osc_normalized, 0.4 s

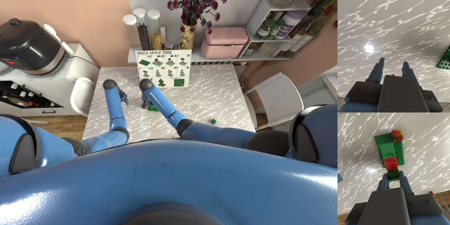R 470 109 116, 0 0 -100, -13 -99 0, 31. L 508 336 73, 0 0 -100, -13 -99 0, 52. Base. Camera 88 -2 857, 38 -1 -92, -3 -100 0

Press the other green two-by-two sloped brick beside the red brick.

[0.002, 0.003, -0.037, -0.002, 0.003, 0.011, 1.00, 0.000, 0.000, 0.000, 0.000, 0.000, 0.000, -0.10, 0.000, 0.000, 0.000]
